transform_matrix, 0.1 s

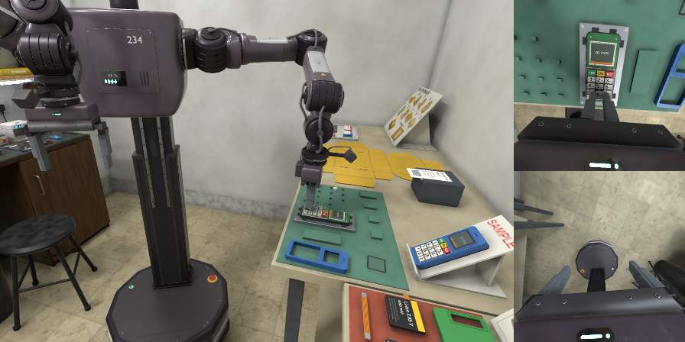R 370 -61 1058, 0 0 -100, 0 -100 0, 110. L 325 477 900, 0 0 -100, 90 -45 0, 13. Base. Camera 947 221 1276, -90 15 -40, 16 99 2
right matrix: 1.000 0.000 0.000 0.370 0.000 -1.000 -0.002 -0.061 0.000 0.002 -1.000 1.058; gripper: 0.110
left matrix: 0.445 0.895 -0.001 0.325 0.895 -0.445 0.004 0.477 0.004 -0.003 -1.000 0.900; gripper: 0.013
base: 0.000 0.000 0.000

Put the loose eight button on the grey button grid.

right matrix: 1.000 0.000 0.000 0.370 0.000 -1.000 -0.001 -0.061 0.000 0.001 -1.000 1.058
left matrix: 0.445 0.895 0.002 0.325 0.895 -0.445 -0.008 0.478 -0.006 0.006 -1.000 0.894; gripper: 0.010
